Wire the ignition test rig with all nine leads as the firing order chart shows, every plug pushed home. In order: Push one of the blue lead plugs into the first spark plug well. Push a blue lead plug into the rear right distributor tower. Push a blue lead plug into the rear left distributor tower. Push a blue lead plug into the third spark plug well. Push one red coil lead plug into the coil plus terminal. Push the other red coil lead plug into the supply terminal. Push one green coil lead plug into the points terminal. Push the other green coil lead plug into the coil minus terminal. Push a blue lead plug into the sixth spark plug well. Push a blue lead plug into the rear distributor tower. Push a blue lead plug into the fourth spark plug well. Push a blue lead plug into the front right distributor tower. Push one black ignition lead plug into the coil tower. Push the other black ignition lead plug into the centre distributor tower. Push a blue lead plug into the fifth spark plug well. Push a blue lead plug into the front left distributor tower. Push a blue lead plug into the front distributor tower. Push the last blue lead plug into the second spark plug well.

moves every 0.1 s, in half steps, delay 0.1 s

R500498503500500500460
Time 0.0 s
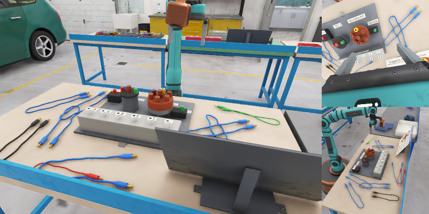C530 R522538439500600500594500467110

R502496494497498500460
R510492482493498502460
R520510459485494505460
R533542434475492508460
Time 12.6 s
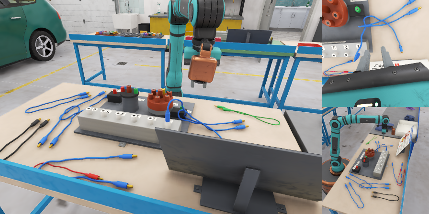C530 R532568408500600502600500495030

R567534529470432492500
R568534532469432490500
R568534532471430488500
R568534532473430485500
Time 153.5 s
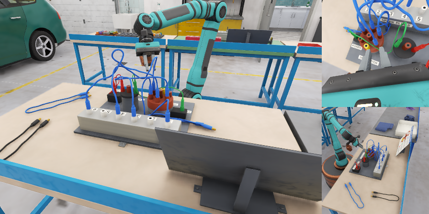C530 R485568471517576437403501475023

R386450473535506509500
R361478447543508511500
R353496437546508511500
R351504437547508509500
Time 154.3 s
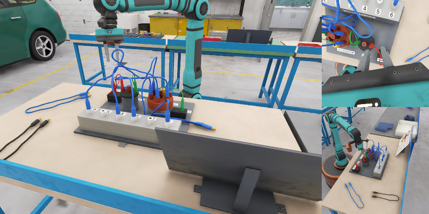C530 R443561458505597478401501483030

R364552441546508508500
R370562443543506508500
R375574446542506507500
R380582449542506507500
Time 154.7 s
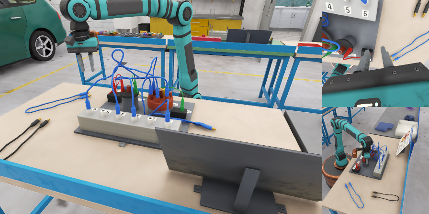C530 R418569448500600506401501488030

R384588451540506506500
R386590452540506506500
R389592452539506504500
R389594452539506504500
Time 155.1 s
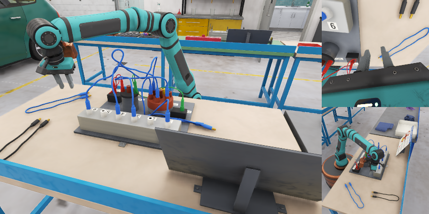C530 R396585439498595531400501492030

R394592454539506504500
R402588458539506504500
R422576465534504503500
R447562476529502504500
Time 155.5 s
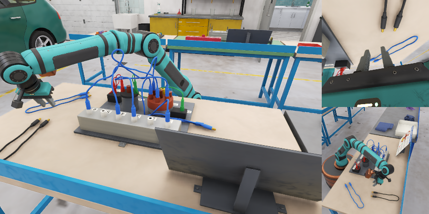C530 R377601430498585553400501496030

R474538488520500501500
R491516498511500502500
hold
hold
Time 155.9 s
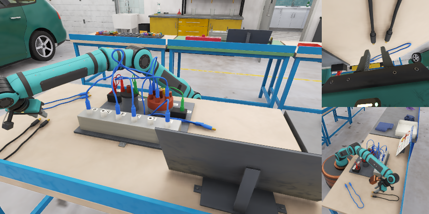C530 R369611427498576564400500497030

hold
R502518501
R500538503
R500552503
